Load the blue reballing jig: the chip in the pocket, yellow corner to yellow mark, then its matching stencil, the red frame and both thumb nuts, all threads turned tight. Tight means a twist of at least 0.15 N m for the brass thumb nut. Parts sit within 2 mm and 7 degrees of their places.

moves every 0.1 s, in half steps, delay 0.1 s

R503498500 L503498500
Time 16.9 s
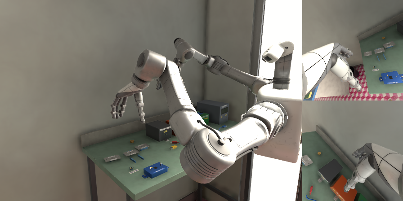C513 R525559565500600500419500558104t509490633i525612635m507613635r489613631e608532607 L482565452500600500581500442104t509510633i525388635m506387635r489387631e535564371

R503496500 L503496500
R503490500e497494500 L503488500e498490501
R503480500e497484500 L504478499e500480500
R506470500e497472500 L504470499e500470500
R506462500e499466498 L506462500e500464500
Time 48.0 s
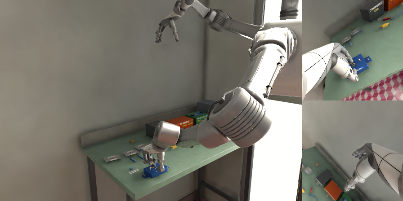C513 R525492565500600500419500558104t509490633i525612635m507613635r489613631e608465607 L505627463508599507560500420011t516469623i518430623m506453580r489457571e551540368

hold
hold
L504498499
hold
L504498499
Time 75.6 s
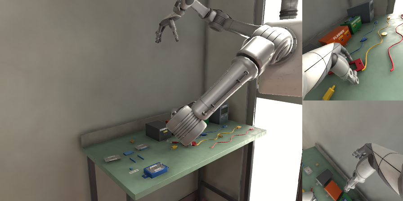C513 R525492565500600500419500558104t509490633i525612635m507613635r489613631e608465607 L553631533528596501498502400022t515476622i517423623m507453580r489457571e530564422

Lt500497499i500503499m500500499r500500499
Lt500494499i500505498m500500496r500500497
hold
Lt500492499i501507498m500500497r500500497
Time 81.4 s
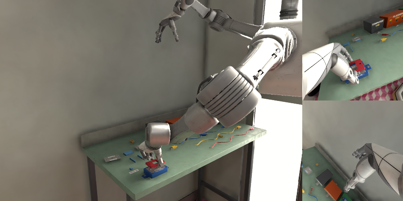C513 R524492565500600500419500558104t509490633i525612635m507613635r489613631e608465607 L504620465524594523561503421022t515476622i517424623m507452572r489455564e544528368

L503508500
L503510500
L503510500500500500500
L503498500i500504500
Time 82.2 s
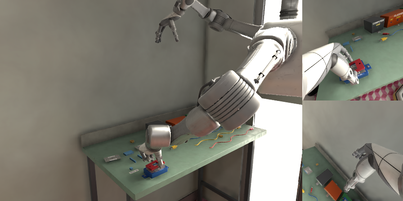C513 R524492565500600500419500558104t509490633i525612635m507613635r489613631e608465607 L504622466524594523562504422022t515476622i517424624m507452572r489455564e545530368

hold
Lt501495499i501504498m500500499
Lt500496499m499500500
L504498502m500500501r500500501
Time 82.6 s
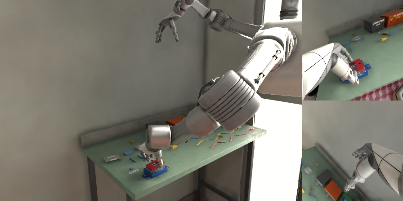C513 R525492565500600500419500558104t509490633i525612635m507613635r489613631e608465607 L504622466524594523562504421022t515476622i517424624m507452571r489455563e545530368

L504500502
L503500500i500503499
L502498499
hold
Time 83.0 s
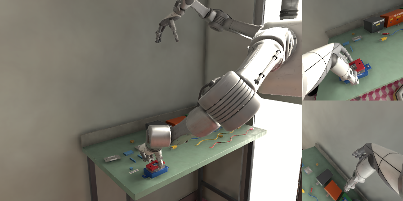C513 R525492565500600500419500558104t509490633i525612635m507613635r489613631e608465607 L504622466524594523562504421022t515476622i517424623m507452572r489455564e545531368

L502498499
L503498497
hold
L506496498
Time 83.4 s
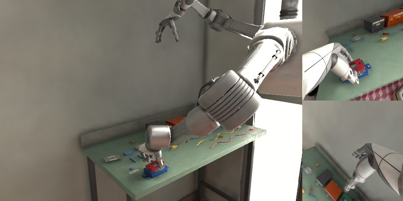C513 R525492565500600500419500558104t509490633i525612635m507613635r489613631e608465607 L504622465524594523562504421022t515476622i517424623m507452572r489455564e545530368

L506498500t500497500i500503500
L505498503t500497500i500504500
Lt500499501i500500501m500501509r500502508
Lt500497501i500502501
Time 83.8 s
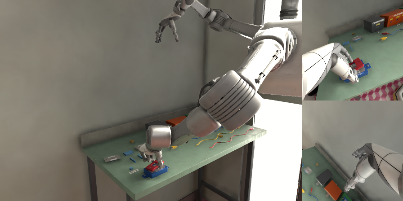C513 R525492565500600500419500558104t509490633i525612635m507613635r489613631e608465607 L505622465524594523562504421015t516471622i518429623m507452572r489455564e545531368

Lt500496501i500504501r500501506
Lt501495500
Lt500499500i501505500
Li501505500
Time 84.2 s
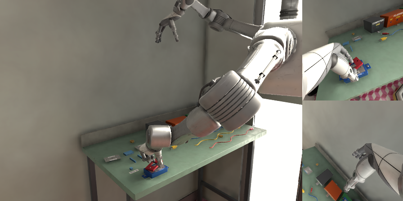C513 R525492565500600500419500558104t509490633i525612635m507613635r489613631e608465607 L505622466524594523562504421009t517468623i518432624m507453580r489457571e545531368

L503500500i501505500
L503504500i500505500
L501508502i500505500
L501510502i500505500
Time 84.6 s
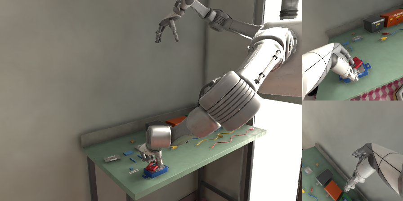C513 R525492565500600500419500558104t509490633i525612635m507613635r489613631e608465607 L505623465524594523562504421007t517468623i519437624m507453580r489457571e545531368

L503510500i501506500
L503506500t500497499i500502499
L503502500t501493498i501504497m500500498r500500498
Lt501492498i501504497m500500496r500500497
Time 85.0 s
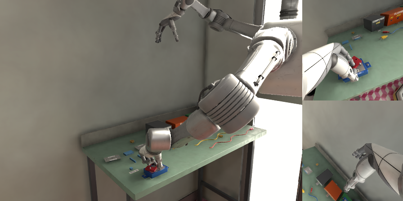C513 R524492565500600500419500558104t509490633i525612635m507613635r489613631e608465607 L504625466524594523562504421003t517468623i520443624m507453580r489457571e545533369

Lr500500497
Lt500495499m500500496r500500497
Lt500497500i500502500m500500497r500500497
Lt500502501i499497502m500500504r500500503
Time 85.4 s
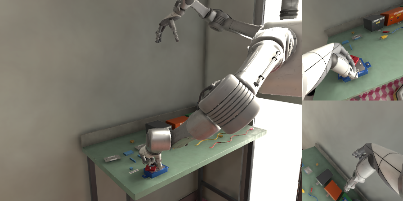C513 R525492565500600500419500558104t509490633i525612635m507613635r489613631e608465607 L504625466524594523562504421000t518461621i520447621m507453576r489457568e545533369

L503492500i498489502m499499504
L503482500t499505501i498485502r500500504
L504478502500494500500t499508501i498484501m500500502
L504480502500482500500t498510500i498487500
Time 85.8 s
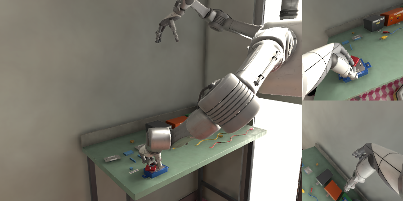C513 R525492565500600500419500558104t509490633i525612635m507613635r489613631e608465607 L504624465524594523562504421002t517463622i519438623m507452579r489457571e545532368

L503484503500468500500t498511500i498489500
L498486504500456500500t498511500i498490500
L494488505500448500500t499508500i499493500
L490492506498444501500
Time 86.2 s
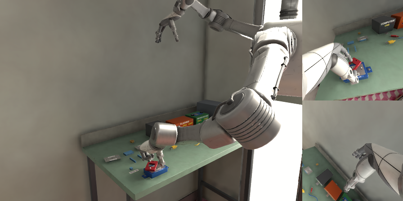C513 R525492565500600500419500558104t509490633i525612635m507613635r489613631e608465607 L504621466519594528576503435022t515476622i517422624m507453580r489457571e557543365

L488494508498444501500
L489496509498450501500t500501500
L494496508498462501500
L498498507498474501500
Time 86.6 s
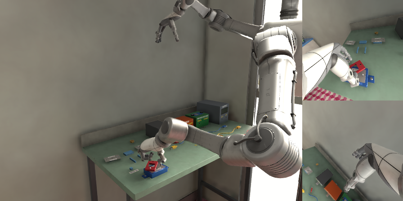C513 R525492565500600500419500558104t509490633i525612635m507613635r489613631e608465607 L501619467508594532595503468028t515480622i516418624m507453580r489457571e573564371

L500498506500484503500
hold
L503498500500498500500
L503498500
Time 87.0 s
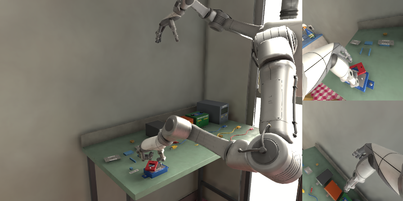C513 R525492565500600500419500558104t509490633i525612635m507613635r489613631e608465607 L500619468503594533598504481029t515481622i516418624m507453580r489457571e578570376

hold
hold
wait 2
L504504502
L504510502500502500500
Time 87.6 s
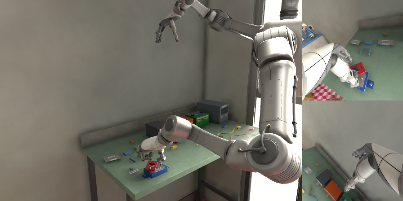C513 R525492565500600500419500558104t509490633i525612635m507613635r489613631e608465607 L500619468503594533598503481029t515481622i516418624m507453580r489457571e578570376

L504514502
L503514500498502501500
L503512500
L503510500
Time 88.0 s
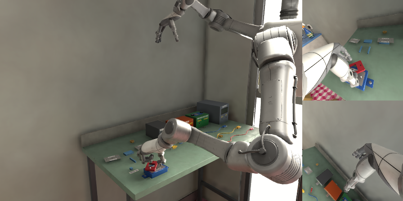C513 R525492565500600500419500558104t509490633i525612635m507613635r489613631e608465607 L500623468503595532598503480029t515481622i516418624m507453580r489457571e578571377

L503510500
L503510500
hold
L503500500
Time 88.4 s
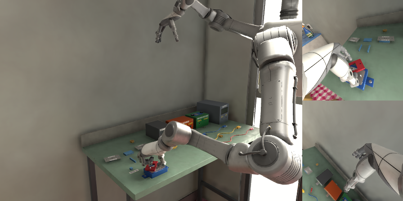C513 R525492565500600500419500558104t509490633i525612635m507613635r489613631e608465607 L500625468503595532598503480029t515481622i516418624m507453580r489457571e579572378

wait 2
Lt500497500i500504500
Lt501496500i501505500
Li501505500
Lt501496500i501505500
Lt501496500i501505500
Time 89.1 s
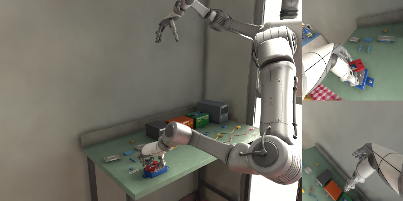C513 R525492565500600500419500558104t509490633i525612635m507613635r489613631e608465607 L500625468503595532598503480023t515477622i517423624m507453580r489457571e579572378

Lt501496500i500502500
Lt500498500i500503499m500500499
Lt500495499i500506498m500500497r500500498
Lt500492498i501509497m500500496r500500497
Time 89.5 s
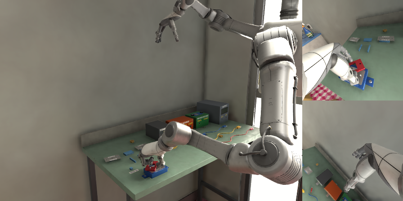C513 R525492565500600500419500558104t509490633i525612635m507613635r489613631e608465607 L500625468503595532598504480021t515476623i517424624m507453580r489457571e579572378

Lt500492498r500500497
Lt501491498i502510497m500500497r500500497
Lt501491498m500500497r500500497
Lt501491498m500500497r500500497
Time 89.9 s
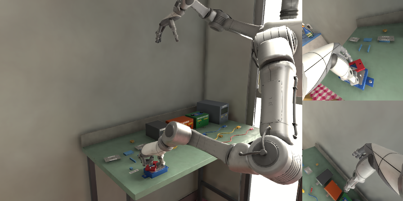C513 R525492565500600500419500558104t509490633i525612635m507613635r489613631e608465607 L500625468503595532598503480021t515476622i517424624m507453576r489457568e579572378

Lt500491498m500500497r500500497
hold
Lt501491498m500500497r500499497
hold
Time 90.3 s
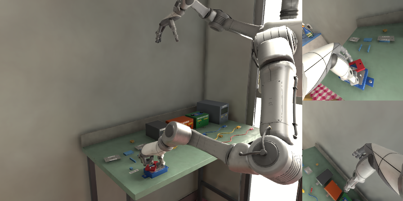C513 R525492565500600500419500558104t509490633i525612635m507613635r489613631e608465607 L500625468503595532598503480021t515476622i518424624m507453572r489456564e579572378

Lt501491498m500500497r500499498
L503496500
L503494500t501491498m500499498r500499499
L503492500
L503492500
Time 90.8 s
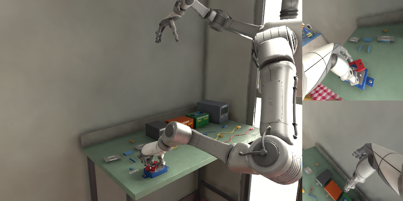C513 R524492565500600500419500558104t509490633i525612635m507613635r489613631e608465607 L500625468503595532598503480021t515476622i518424624m507453569r489455561e579572378

L503490500t501491498m500499500r500499499
L503488500
L501488502
L501488502
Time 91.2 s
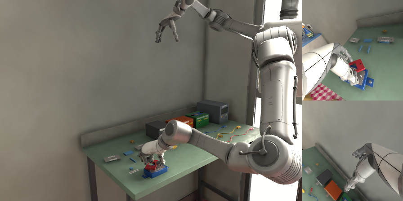C513 R525492565500600500419500558104t509490633i525612635m507613635r489613631e608465607 L500623468503595532598503480022t515476623i518424624m507451568r489454560e579572377

L503488500
L503488500
L503488500e488490495
L503490500e488490495
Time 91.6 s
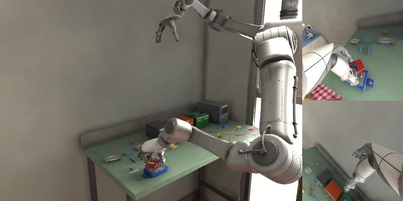C513 R524492565500600500419500558104t509490633i525612635m507613635r489613631e608465607 L500622468503595532598503480022t515476623i518424624m507451568r489454560e578571377

L503492500e492496499
hold
hold
hold
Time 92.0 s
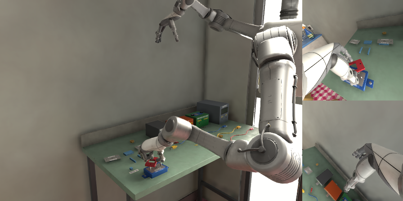C513 R525492565500600500419500558104t509490633i525612635m507613635r489613631e608465607 L500620468503595532598503480022t515476623i518424624m507451568r489454560e577570376

L503498500500506500500
L503498497500512500500
L505498496501522502500
L507498496501530502500
L509498495503540500500
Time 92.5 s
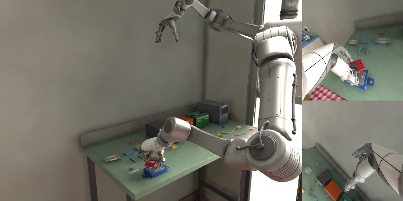C513 R525492565500600500419500558104t509490633i525612635m507613635r489613631e608465607 L501620468506595532596504472022t515476623i518424624m507451568r489454560e575566373

L512496495502546499500
L510496494502550499500
L510498494503548500500
L509498495503544500500
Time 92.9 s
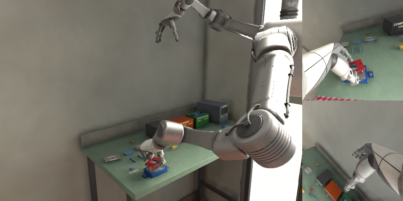C513 R525492565500600500419500558104t509490633i525612635m507613635r489613631e608465607 L503621467515594529583504444022t515476623i518424624m507451568r489454560e562550366

L509496495502536499500
L506496495500524500500
L506498495500514500500
hold
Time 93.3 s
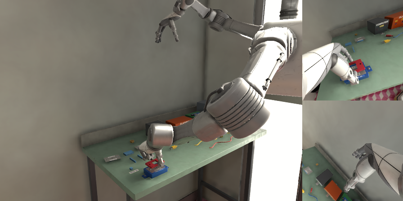C513 R524492565500600500419500558104t509490633i525612635m507613635r489613631e608465607 L504621466522594526566505425022t515476623i518424624m507451568r489454560e548533366

L504498499
L503498500500502500500
L503498500
hold
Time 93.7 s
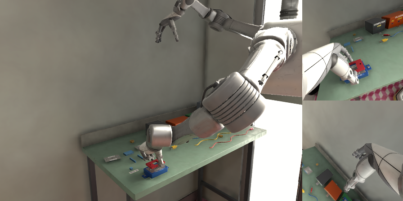C513 R525492565500600500419500558104t509490633i525612635m507613635r489613631e608465607 L504621465523594525563505423022t515476623i518424624m507451568r489454560e546531367

hold
hold
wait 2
L504500502
L506502500
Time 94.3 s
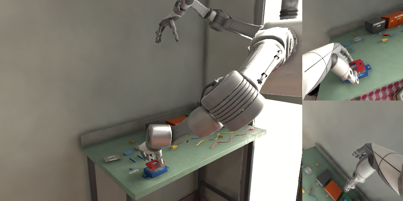C513 R525492565500600500419500558104t509490633i525612635m507613635r489613631e608465607 L504621465523594525563505423022t515476623i518424624m507451568r489454560e546531367

L504502499
L503502500
L503504500
L503504500
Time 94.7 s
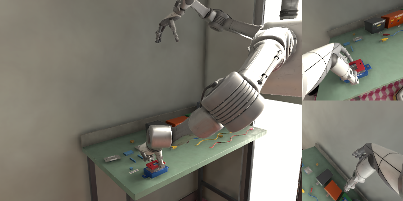C513 R525492565500600500419500558104t509490633i525612635m507613635r489613631e608465607 L504622465523594525563505423022t515476623i518424624m507451568r489454560e546531367

hold
hold
hold
L504500502
L504502502
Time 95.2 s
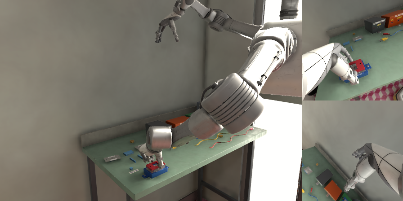C513 R524492565500600500419500558104t509490633i525612635m507613635r489613631e608465607 L504623465523594525563505423022t515476623i518424624m507451568r489454560e546532367

L503504500
L503506500
L503508500
L503506500
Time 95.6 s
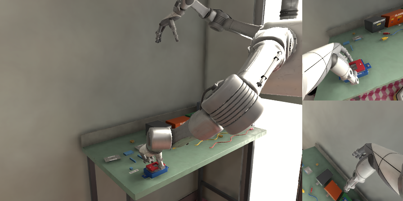C513 R525492565500600500419500558104t509490633i525612635m507613635r489613631e608465607 L505624465523594525563505423022t515476622i518424624m507451568r489454560e546533368

L503502500
hold
hold
Lt501495499i500505498
Lt500501500i500501500
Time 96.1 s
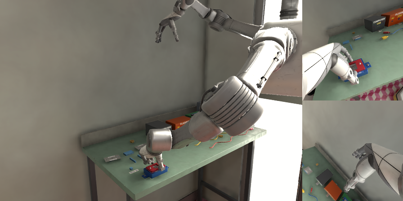C513 R525492565500600500419500558104t509490633i525612635m507613635r489613631e608465607 L505625465523594525563505422022t515476622i518424624m507451568r489454560e546534368

Li500499500
hold
Lt500502500i500498500
Li500498500
Lt499505500i499494500m500501502r500501502
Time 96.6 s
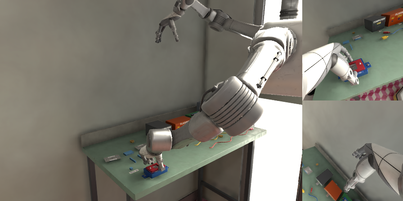C513 R525492565500600500419500558104t509490633i525612635m507613635r489613631e608465607 L505625465523594525563505423024t515477622i518423624m507451568r489454560e546534368

Lt499503500i499496499m500501506r500501506
Lm500500506r500503507
Lm500500507r500502507
L503492500m500500506r500501505
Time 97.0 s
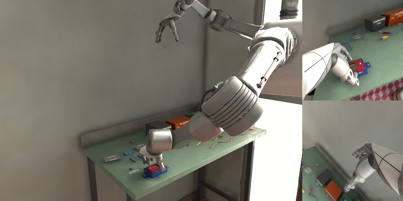C513 R525492565500600500419500558104t509490633i525612635m507613635r489613631e608465607 L505625465523594525563505423029t515481622i517418623m507452574r489456566e546534368

L503482500m500501505r500500504
L503466503498498501500
L501446507497494503500
L494438526495488504500
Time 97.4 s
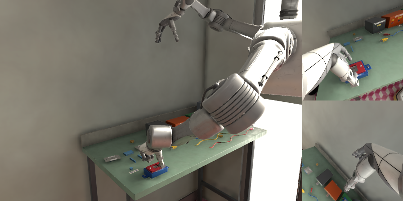C513 R524492565500600500419500558104t509490633i525612635m507613635r489613631e608465607 L504621466523594525564505423029t515481622i517418623m507453580r489457571e547532367

L483442554492484506500
L472460579491482508500
L462478595492480509500
L460492602491480508500
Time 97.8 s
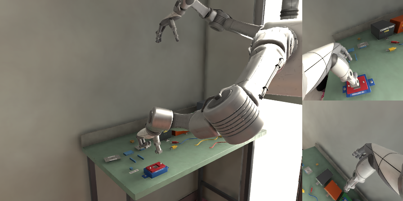C513 R525492565500600500419500558104t509490633i525612635m507613635r489613631e608465607 L500611477516596522572504431029t515481622i517418623m507453580r489457571e548539370

L462498603491480508500
L462498603491480508500
L462498603491480508500e460562617
L462496603488482508500
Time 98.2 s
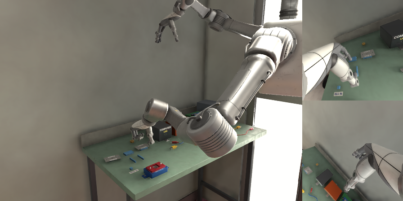C513 R524492565500600500419500558104t509490633i525612635m507613635r489613631e608465607 L490611498509598518581503442029t515481622i517418623m507453580r489457571e542557389

L462496603488482508500
L462498603490480506500
L462500603490480506500
L463504602490480506500
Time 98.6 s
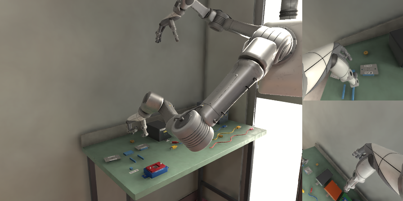C513 R524492565500600500419500558104t509490633i525612635m507613635r489613631e608465607 L481611519504599511588502453029t515481622i517418623m507453580r489457571e534566415

L465514598490482506500
L470528583490484506500e493500621
L478540563491486505500e500498599
L487542540493488504500e505500571
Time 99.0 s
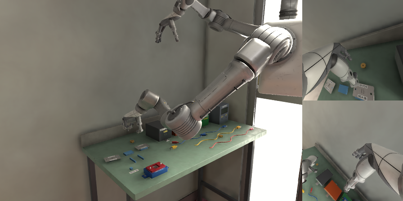C513 R525492566500600500419500558104t509490633i525612635m507613635r489613631e608464607 L474615538500600503594501465029t515481622i517418623m507453580r489457571e531568441

L494534521495492504500
L498520507
L500508500
L502502499500500500500
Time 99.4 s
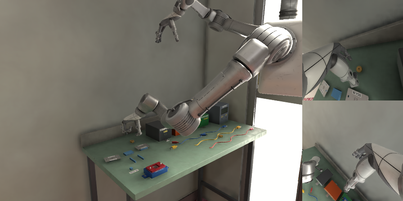C513 R525492566500600500419500558104t509490633i525612635m507613635r489613631e608464607 L472621542498600500595502469029t515481622i517418623m507453580r489457571e532568451

hold
hold
hold
hold
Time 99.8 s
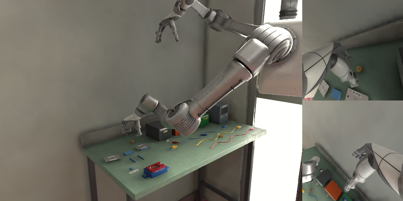C513 R525492566500600500419500558104t509490633i525612635m507613635r489613631e608464607 L472621542498600500595502469029t515481622i517418623m507453580r489457571e532568451

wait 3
L503498497
hold
L502498499
hold
hold
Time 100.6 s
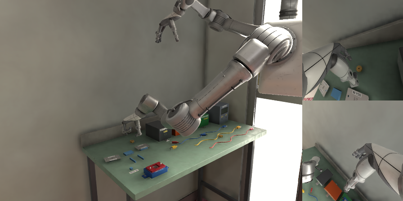C513 R525492565500600500419500558104t509490633i525612635m507613635r489613631e608464607 L472621541498600500595502469029t515481622i517418623m507453580r489457571e532568451

L503510500t500499500i500502500
L504522502t501496500i501505500
L505536503
L504540505i500505500
L504534505t501496500i500503500
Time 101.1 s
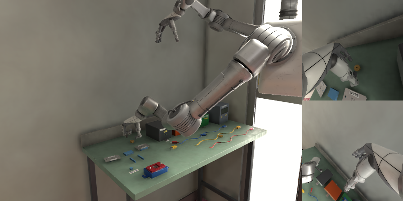C513 R525492565500600500419500558104t509490633i525612635m507613635r489613631e608464607 L472626542498600500595502469024t515478622i517422623m507453580r489457571e534569452

L504524502t501496500
Lt500498499i500502499
L503502497t500499500i500501500
L502498499t500499500i500501500
